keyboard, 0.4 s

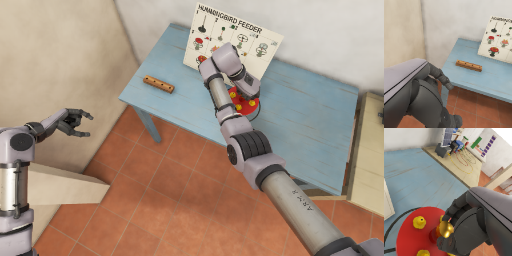R 220 672 414, 3 100 2, 94 -2 -33, 26, tips 15 25 124, 22 67 125, 5 66 125, -12 43 56, -28 40 51. L -380 628 252, 62 78 0, 15 -11 -98, 31, tips 15 -15 125, 23 -79 126, 5 -43 74, -11 -40 66, -27 -38 59. Base. Camera 855, 0 93 36, 100 0 0

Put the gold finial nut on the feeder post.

R> a1 q41 z4 thumb 0 -3 0 index 0 3 -1 middle 0 3 -1
